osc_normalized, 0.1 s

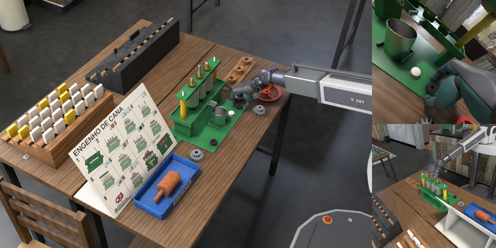R 708 -155 22, 0 0 -100, 100 -2 0, 39, tips 15 21 122, 24 74 123, 6 74 123, -9 32 78, -18 32 70. Base. Camera 215 1208 1324, 35 -62 -70, -87 -49 0

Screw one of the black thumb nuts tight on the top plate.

[0.000, 0.000, 0.000, 0.000, 0.000, 0.000, 0.38, 0.000, 0.009, 0.000, 0.000, -0.009, 0.000, 0.000, -0.011, 0.000, 0.000, 0.000, 0.000, 0.000, 0.000, 0.000, 0.000, 0.000, 0.000]
